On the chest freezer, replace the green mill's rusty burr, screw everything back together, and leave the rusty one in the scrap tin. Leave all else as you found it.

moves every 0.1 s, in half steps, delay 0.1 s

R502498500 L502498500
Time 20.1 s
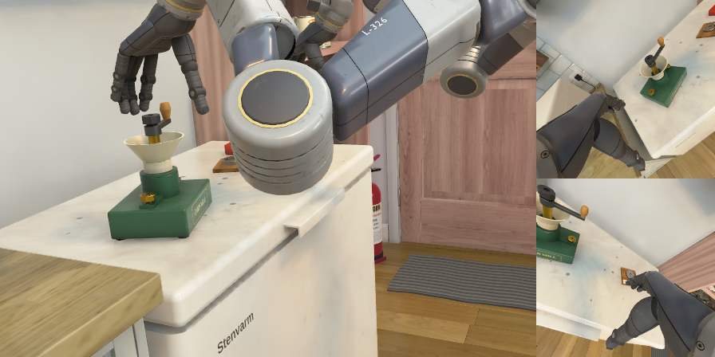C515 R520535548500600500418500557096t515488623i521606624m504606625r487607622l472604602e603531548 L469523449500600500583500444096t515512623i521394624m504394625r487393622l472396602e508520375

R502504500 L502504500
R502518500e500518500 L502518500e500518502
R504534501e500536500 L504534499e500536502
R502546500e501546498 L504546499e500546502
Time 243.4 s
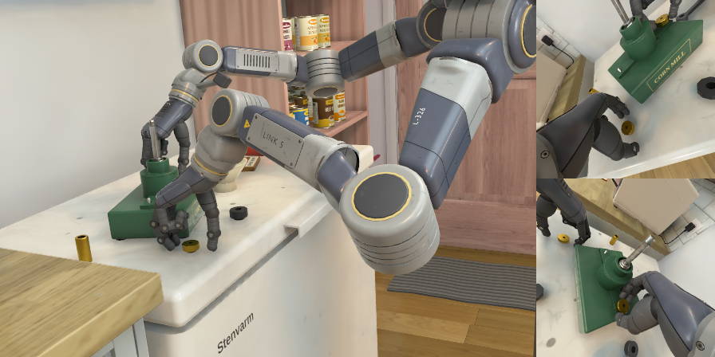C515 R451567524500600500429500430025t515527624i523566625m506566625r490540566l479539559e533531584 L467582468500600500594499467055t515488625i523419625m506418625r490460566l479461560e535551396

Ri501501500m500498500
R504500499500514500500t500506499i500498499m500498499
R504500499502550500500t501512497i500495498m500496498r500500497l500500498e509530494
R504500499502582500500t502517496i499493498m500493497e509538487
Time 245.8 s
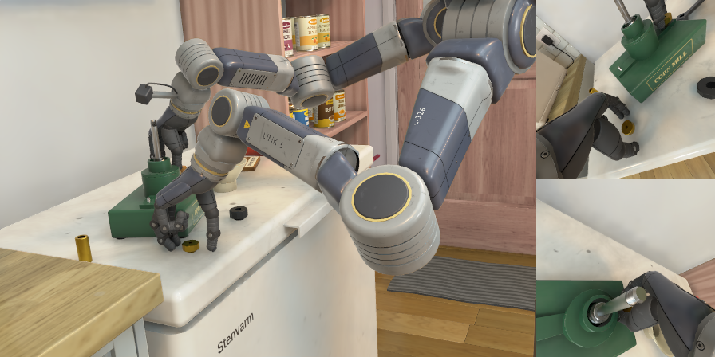C515 R451567524500600499431501572016t517531624i523558624m505566626r490543556l478542551e524533560 L467582468501600500594499467050t515486625i523422625m506421625r490460566l479461560e535551396

Rt500498500i500503501m500502500 Lt500496500i500505500m500505500
Rt500497499i500504500m500503499 Lt500495500i500505500m500505500
Rt500494500i500509501m500506500r500499502l500499501 Li500505500m500505500
Rt499491500i500514501m500507500 Lt500495500i500505500m500505500
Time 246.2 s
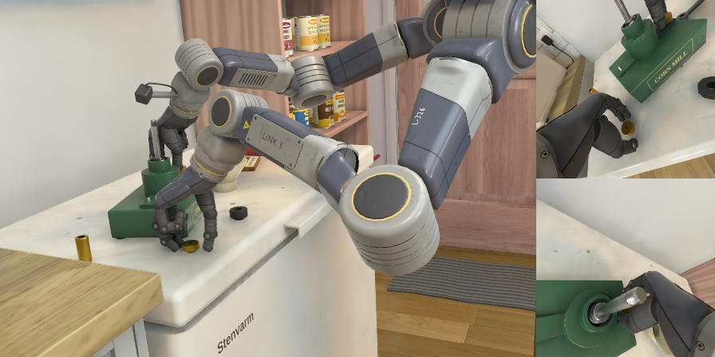C515 R451567524500600499431501572022t517528624i523561624m505569625r490543556l478542551e524533560 L467582468500600500594500467038t515481625i523428625m506427625r490460566l479461560e535551397

Ri500510501m501504500r500500505l501498505 Lt500495500i500505500m500505500
Rt499496500r500499503l501499503 Lt500495500i500505500m500505500
Rm501499500r500499507l500499503 Lt500495500i500505500m500505500
Rl500499504 Lt500494500i500505500m500505500
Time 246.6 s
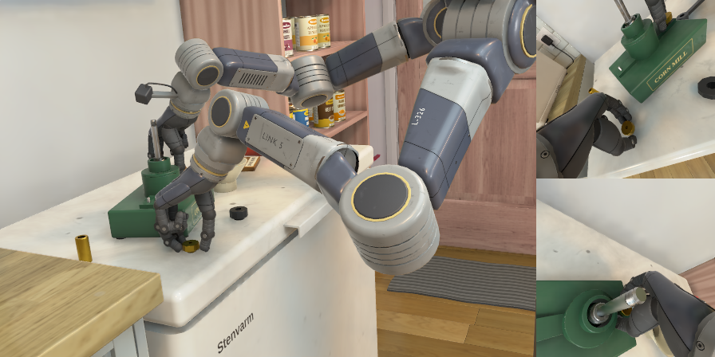C515 R451567524500600499431501572038t516521624i523573626m506574626r490542560l478540555e524533560 L467582468501600500594499467028t515476625i523433626m506433625r490460566l479461560e535551396

Rt499500500r500499505 Lt500494500i500505500m500505500
R502496501r500500502l501500503 Lt500499500i500506500m500501500
R503476503 Lt500495498i500502499m500502499
R503456505 Lt500490497i500503498m500504498r500500498l500500498
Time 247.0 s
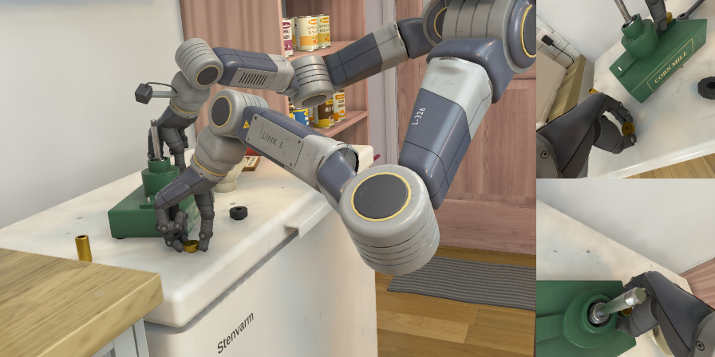C515 R451566524500600499431501572038t515520624i523573626m507573626r490540566l478539558e524532560 L467582468500600500594500467022t515473625i524438626m506436626r490460566l479461560e535551396

R509452510l500500501 Lt501487496i499503498m500505497r500500497
R514460515500500502500 Lt501490498i499503499m500504498l501500497
R516476515502492508500 Lm499505498r500500497
R516492513501482514500 L502496501i499504499r500500497l501499497
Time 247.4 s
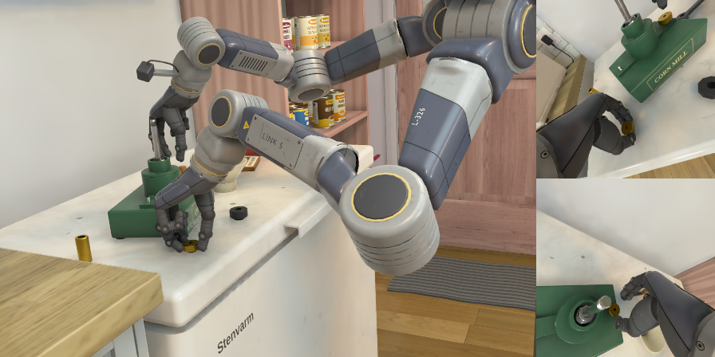C515 R453557526499600500430499572038t515520624i523573626m507573626r490540566l479539560e523529562 L467582468501600500594499467020t515472624i524437625m507436625r490460563l479461557e535551396

R519500518500476516500 L502482501
R527500526500474518500e535526565 L501464504r500500497l500500498
R532500529501474520500 L495452512i500505499l500500498
R532500529501474520500 L486446520500498500500t501490498r500499497l500500498
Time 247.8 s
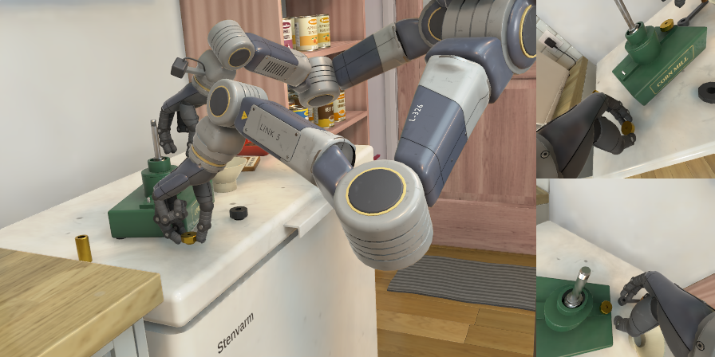C515 R457556530485599500419488558038t515520624i523573626m507573626r490540566l479539560e529534573 L467577468501600500594500467020t515472625i523437625m506436625r490460560l479461554e534550396

R530500530500474518500 L471442534t501489497m500506498l500499498
R530500530500474518500 L458442548500496500500t501488497i499505498
R530502530501474520500 L451450560500494502500r500499499l500499499e433450554
R532502529501474520500 L448460563l500499499e440452558
